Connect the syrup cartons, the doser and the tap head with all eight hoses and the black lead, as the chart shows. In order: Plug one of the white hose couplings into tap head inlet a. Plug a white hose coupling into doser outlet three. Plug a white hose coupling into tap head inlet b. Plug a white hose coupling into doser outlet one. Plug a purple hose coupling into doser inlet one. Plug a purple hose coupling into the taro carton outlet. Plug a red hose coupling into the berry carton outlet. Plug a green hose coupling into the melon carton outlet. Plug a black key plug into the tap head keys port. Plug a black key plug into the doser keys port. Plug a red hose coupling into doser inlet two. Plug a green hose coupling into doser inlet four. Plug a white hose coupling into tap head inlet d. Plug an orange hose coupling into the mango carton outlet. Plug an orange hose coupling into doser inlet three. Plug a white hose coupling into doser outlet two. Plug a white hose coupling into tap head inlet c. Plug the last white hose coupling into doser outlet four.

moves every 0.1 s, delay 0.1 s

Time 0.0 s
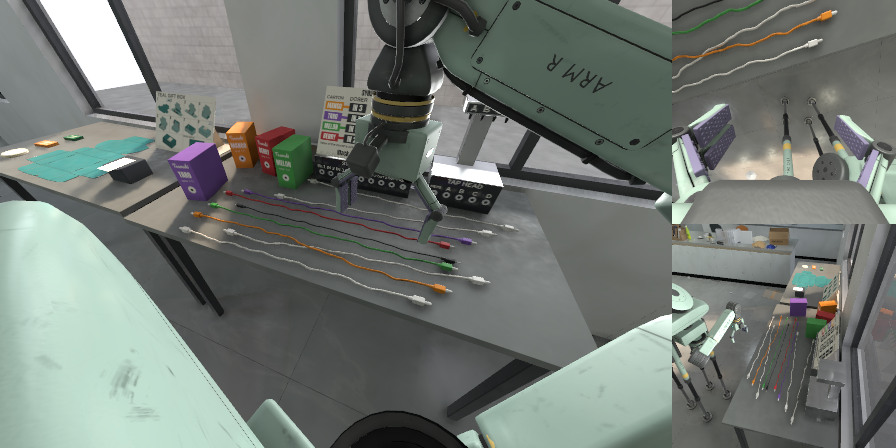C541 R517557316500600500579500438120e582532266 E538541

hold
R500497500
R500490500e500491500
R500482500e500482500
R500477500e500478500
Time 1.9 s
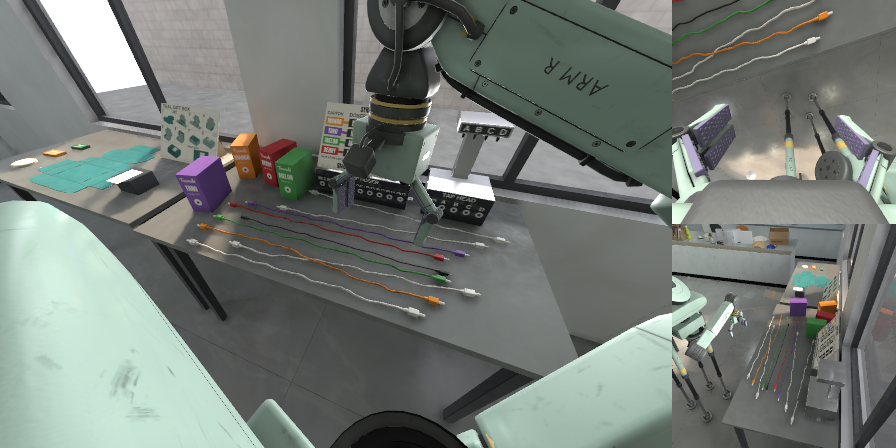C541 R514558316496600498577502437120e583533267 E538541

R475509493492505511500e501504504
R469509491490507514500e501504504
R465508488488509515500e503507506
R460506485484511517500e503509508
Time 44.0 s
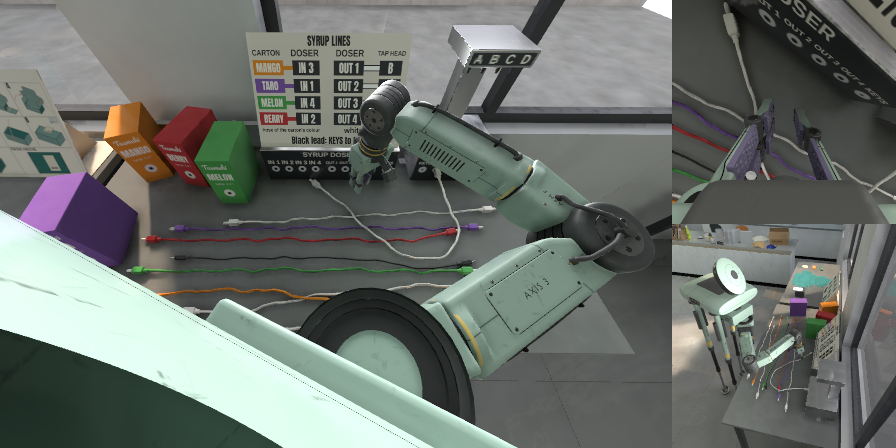C557 R514617360493597521582493557025e588572287 E524557

R449508517501488500500
R456509518501491500500
R467508518
R477507516501499501500
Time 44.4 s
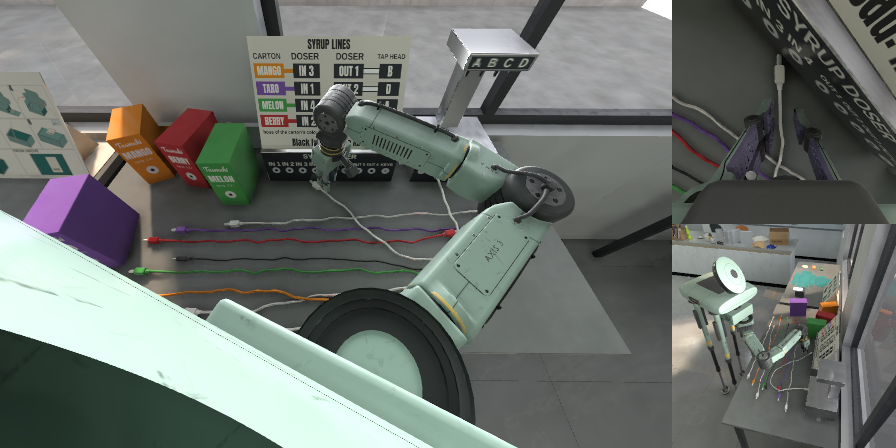C557 R491622369491597521571492570025e573574309 E524557

R486505512
R492503508500500500500e493498507
R497501504
R499500501
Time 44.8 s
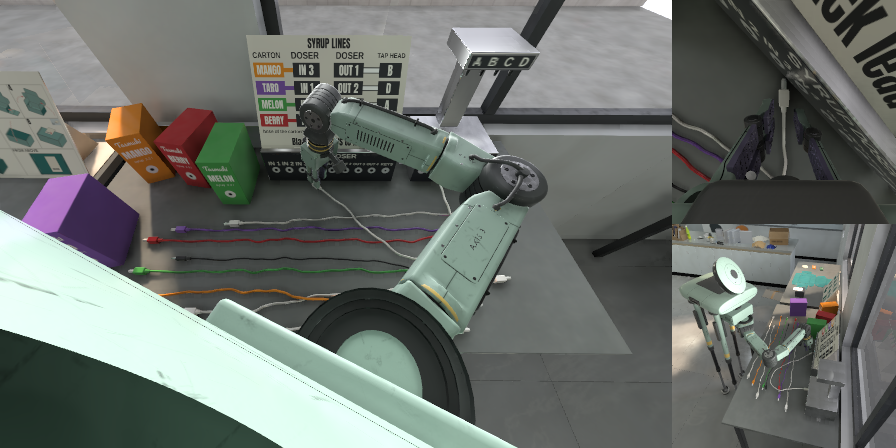C557 R486623372490597521571492570025e569574313 E524557

hold
hold
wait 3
R505498497
R512495493
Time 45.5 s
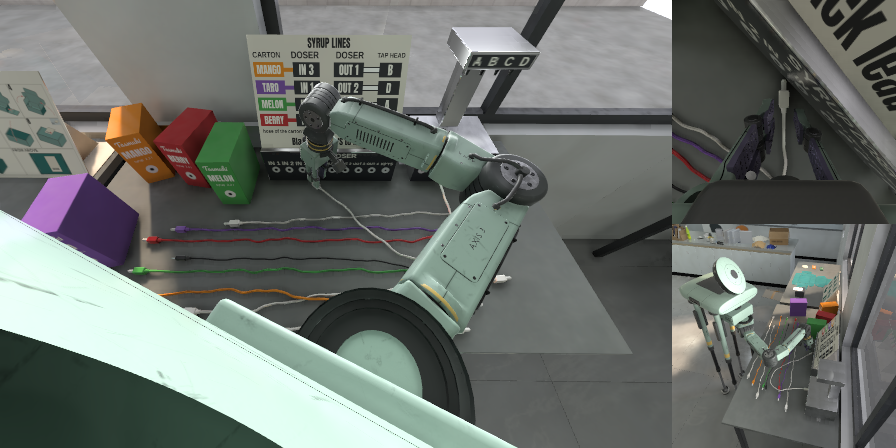C557 R486623372490597521571492570025e569574313 E524557

R523490487
R533486482
R538484479e528493465
R540483477
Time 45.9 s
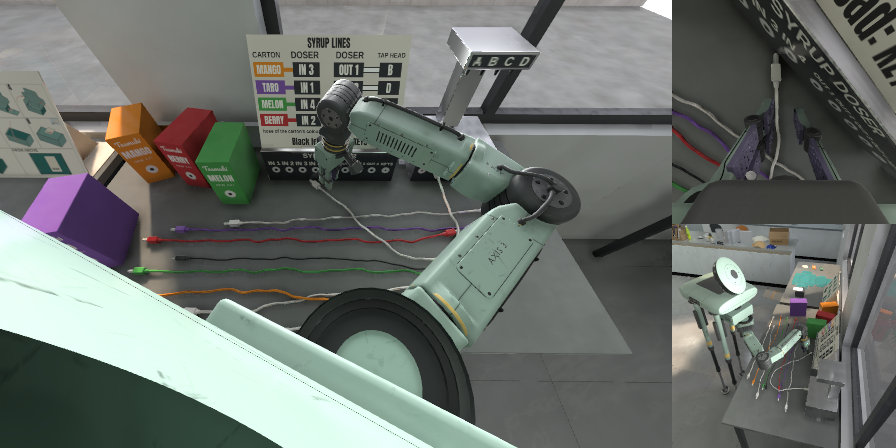C557 R498618366490597521571492570025e576573305 E524557

R534485480
R528488484
R518493490
R511496494
